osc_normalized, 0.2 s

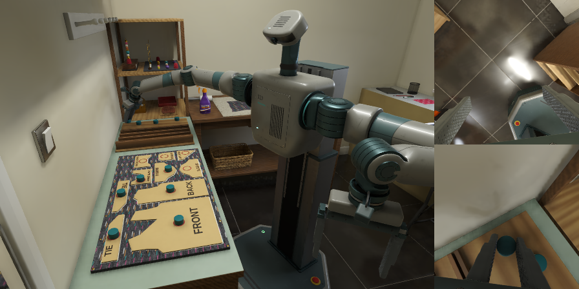R 446 -990 66, 23 -45 -86, -86 -51 4, 33. L 334 510 174, 0 0 -100, 57 -82 0, 128. Base. Camera 811 724 679, -47 -77 -44, -85 53 -1

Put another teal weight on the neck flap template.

[-0.076, 0.314, 0.045, 0.071, 0.128, 0.314, 0.64, 0.000, 0.000, 0.000, 0.000, 0.000, 0.000, -1.00, 0.000, 0.000, 0.000]
